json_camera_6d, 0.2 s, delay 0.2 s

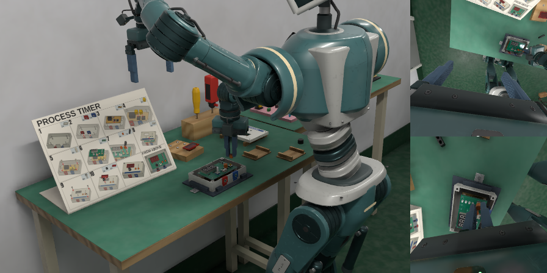R 86 52 1773, 5 92 39, 96 7 -29, 11. L -137 -168 1406, 4 92 38, 71 -30 64, 110. Base. Camera 818, -4 -92 -38
{"right": {"position": [0.086, 0.052, 1.773], "rotation": [0.292, -0.385, 0.876, 0.955, 0.071, -0.288], "gripper": 0.011}, "left": {"position": [-0.137, -0.168, 1.406], "rotation": [-0.706, -0.244, 0.665, 0.707, -0.301, 0.641], "gripper": 0.110}, "base": [0.000, 0.000, 0.000]}

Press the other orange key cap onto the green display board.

{"right": {"position": [0.082, 0.068, 1.771], "rotation": [0.265, -0.380, 0.886, 0.964, 0.068, -0.259], "gripper": 0.000}, "left": {"position": [-0.137, -0.168, 1.406], "rotation": [-0.706, -0.244, 0.665, 0.707, -0.301, 0.640], "gripper": 0.110}, "base": [0.000, 0.000, 0.000]}
